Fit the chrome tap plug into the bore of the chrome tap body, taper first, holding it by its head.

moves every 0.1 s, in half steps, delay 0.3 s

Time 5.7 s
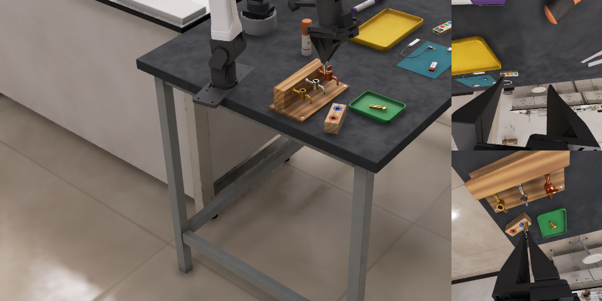C536 R539716622512599490574498568005 L615714751539584463583485554075

R497524515501482496500
R500518510
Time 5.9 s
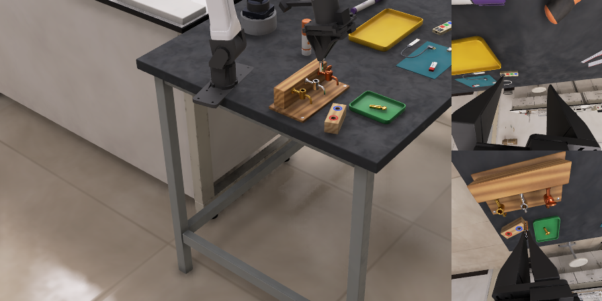C536 R538716626514599492565496576005 L615714751539584463583485554075

hold
hold
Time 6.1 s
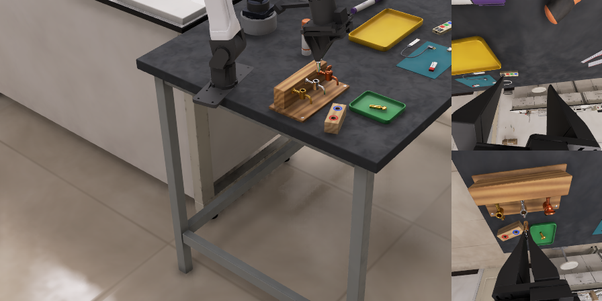C536 R536718628515599494558496582005 L615714751539584463583485554075

hold
R504512501500492498500
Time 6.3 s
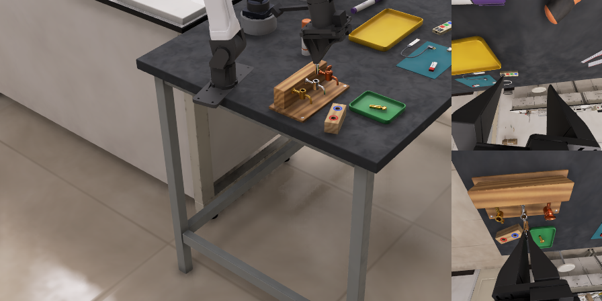C536 R536720629515599495556496582005 L615714751539584463583485554075

R502522498498488500500
R499528496498484502500
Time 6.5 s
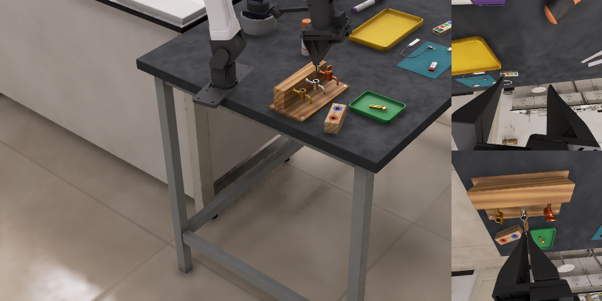C536 R536720628515599495556496582005 L615714751539584463583485554075

R498532498498484502500
R500530498
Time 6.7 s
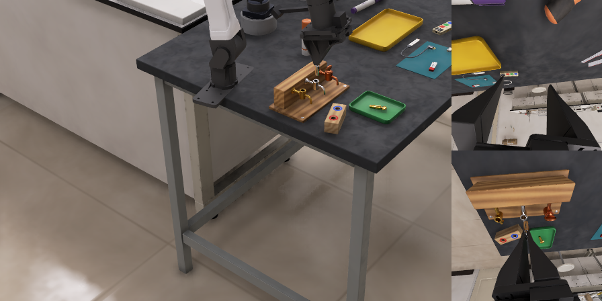C536 R536721628515599495556496583005 L615714751539584463583485554075

R500528500
R500528500
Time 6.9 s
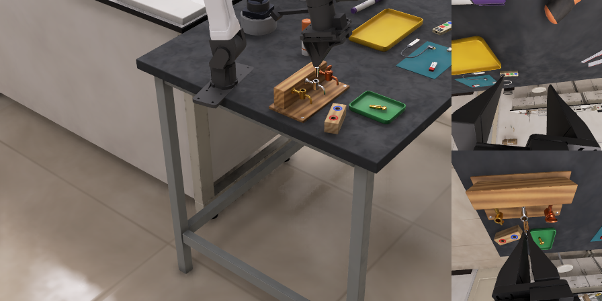C536 R536722628515599495554496584005 L615714751539584463583485554075

R502526500
R500526502500496502500
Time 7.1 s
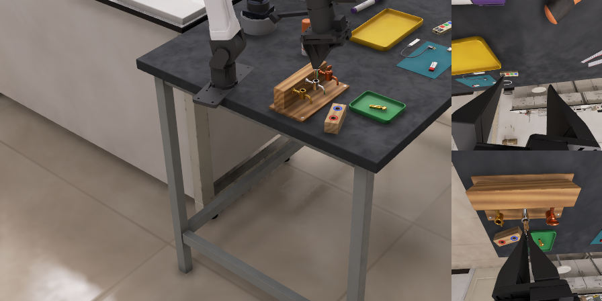C536 R535723628515599495552497585005 L615714751539584463583485554075

R498526502
hold
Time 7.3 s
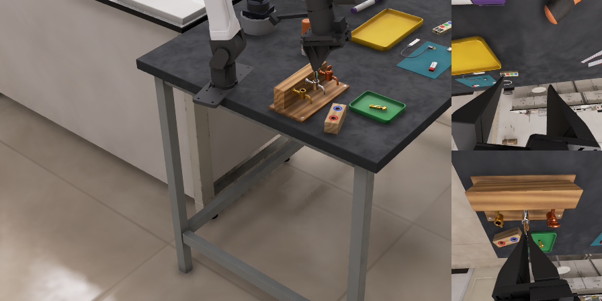C536 R535724628515599495551497586005 L615714751539584463583485554075

hold
hold
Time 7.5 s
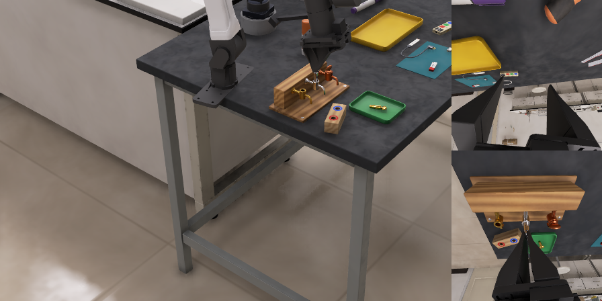C536 R535725628515599495551497586005 L615714751539584463583485554075

hold
R500522498500500502500
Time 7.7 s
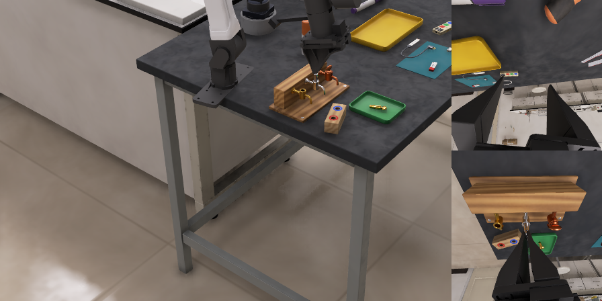C536 R535726628515599495551497586005 L615714751539584463583485554075

R501530494502502500500
R497540494502502502500
R491548498503502506500
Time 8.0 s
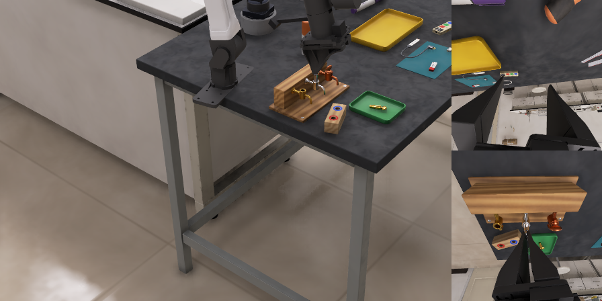C536 R535726628515599495551497586005 L615714751539584463583485554075

R484552501506500511500
R474554505507500515500
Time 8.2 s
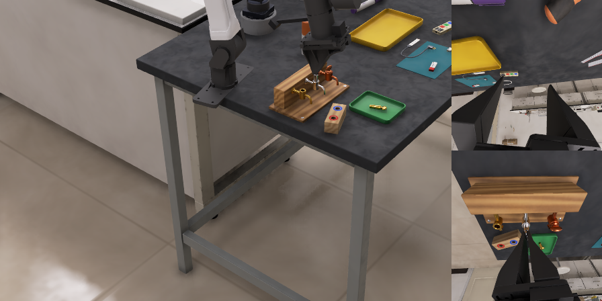C536 R535727628515599495552497586005 L615714751539584463583485554075

R467554508508500519500
R460562512510500522500
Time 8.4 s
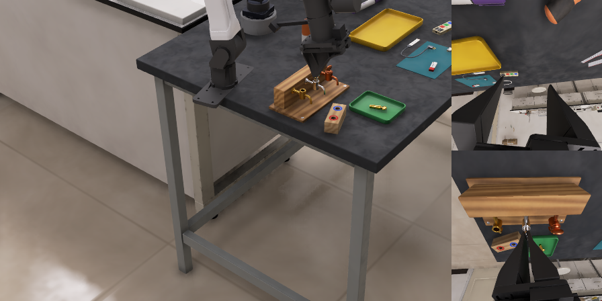C536 R535729628515599495552497585005 L615714751539584463583485554075

R458564512511500524500
hold
